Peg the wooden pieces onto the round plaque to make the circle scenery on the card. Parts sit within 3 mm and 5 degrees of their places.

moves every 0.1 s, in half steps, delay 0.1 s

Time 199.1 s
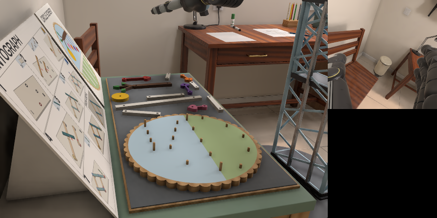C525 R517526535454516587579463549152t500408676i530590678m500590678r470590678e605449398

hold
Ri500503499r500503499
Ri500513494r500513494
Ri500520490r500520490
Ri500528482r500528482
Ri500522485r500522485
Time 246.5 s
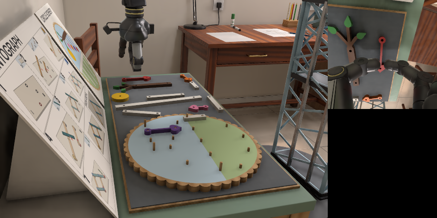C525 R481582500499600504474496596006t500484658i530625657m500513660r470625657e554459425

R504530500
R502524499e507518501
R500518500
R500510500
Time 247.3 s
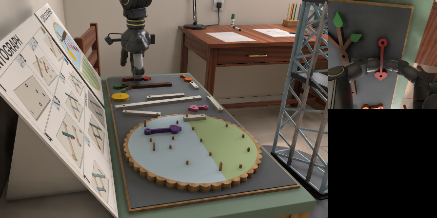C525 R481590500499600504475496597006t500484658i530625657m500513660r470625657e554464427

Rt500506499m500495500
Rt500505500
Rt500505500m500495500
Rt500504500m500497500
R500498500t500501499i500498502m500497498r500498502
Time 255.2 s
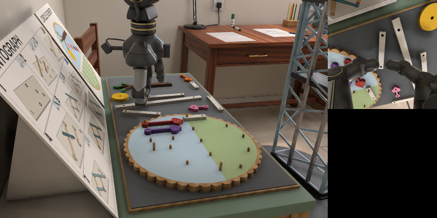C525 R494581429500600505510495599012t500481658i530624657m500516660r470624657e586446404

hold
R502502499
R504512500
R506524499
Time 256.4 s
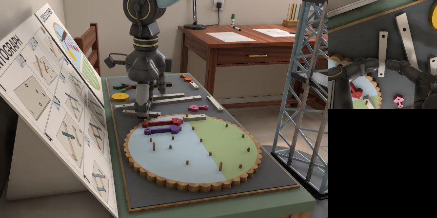C525 R495590429500600504510496599012t500481658i530624657m500516660r470624657e585452405

Rt500503500m500498500
Rt500506500m500495500
Rm500495500
Rt500505500m500495500
Rt500501499i500499501m500497498r500499501
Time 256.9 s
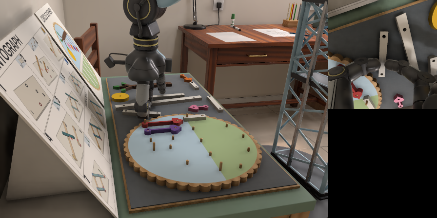C525 R495590429500600504510496599007t500484659i530624657m500514661r470624657e585452405

R500502500t500501498i500497503m500496497r500496504
R500502500i500496504r500494505
R500498500i500494505r500494505
R500492500i500492506r500496503
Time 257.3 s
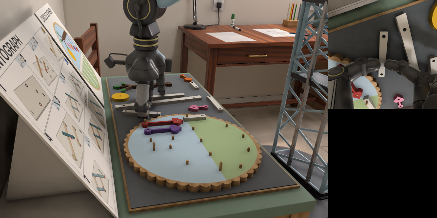C525 R495590429500600504510496599007t500484658i530622659m500514660r470619662e585452405

R500486500i500492506
R500480500
R500476500i500495504r500503498
R501474502i500496503
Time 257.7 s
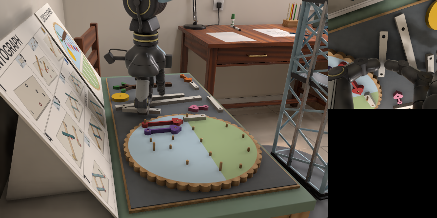C525 R495586429500600504510496599007t500484658i530614666m500514660r470613667e586450404

R501484502
R500494500
hold
hold
R503484498e507496496
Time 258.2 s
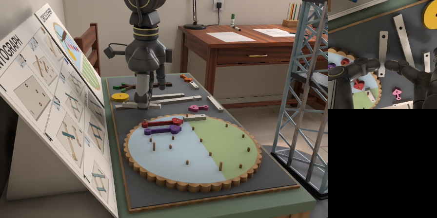C525 R495584429500600504510496599007t500484658i530610668m500514660r470615665e586447404

R509470495497498504500e519480489
R522462490487496514500e539456480
R534462488477492524500
R546466484474490528500e558438477
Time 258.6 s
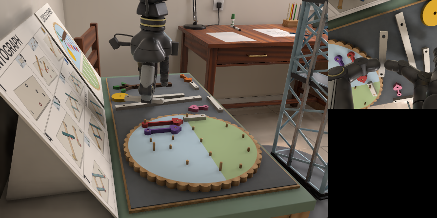C525 R498578427493600498508503600007t500484658i530610668m500514660r470615665e591443401

R550474483477490529500e566464479
R559480479483488523500e576484481
R572484469491484512500e588494481
R583488460497480504500e591494483
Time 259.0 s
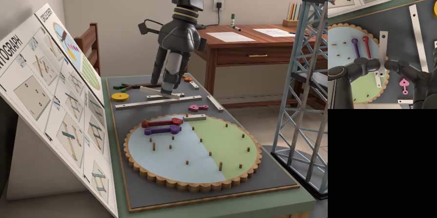C525 R509572422477595482497518598006t500484658i530610668m500514660r470615665e605434397

R589496458502480499500e583490488
R584504458508482493500e567484493
R572512460519484485500e548488496
R558518465527486478500e531502499
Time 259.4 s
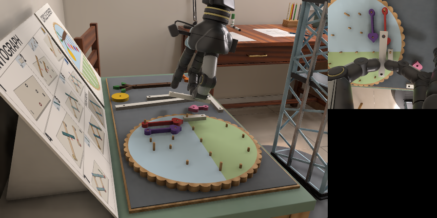C525 R528572414481597482484515598006t500484658i530610668m500514660r470615665e623432394

R548524471533488473500e525528500
R534528479532492475500e512532500
R521530488520496487500e489520501
R509526495509498495500e487506501
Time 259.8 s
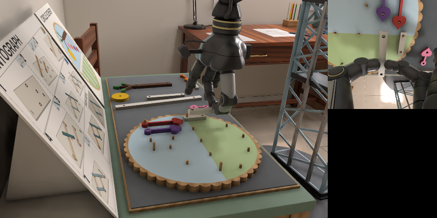C525 R538577408498600502477497597006t500484658i530610668m500514660r470615665e629436394

R503512498e491502500
Re500502500
hold
hold
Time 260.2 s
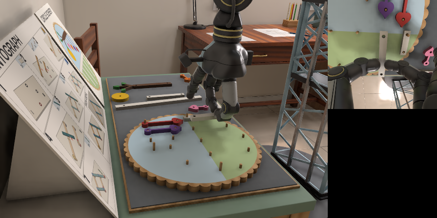C525 R539579408499600504476495597006t500484658i530610668m500514660r470615665e627436394

R498500501499500498500
R501502502
R501504502499500498500t500502498i500499501m500498499
R501508502
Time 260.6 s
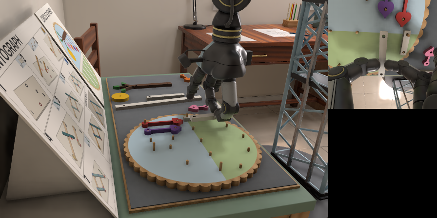C525 R539580408500600504476496597007t500484658i530610668m500514660r470615665e627437394

R499510503
R498512501
R500512500
R500512500
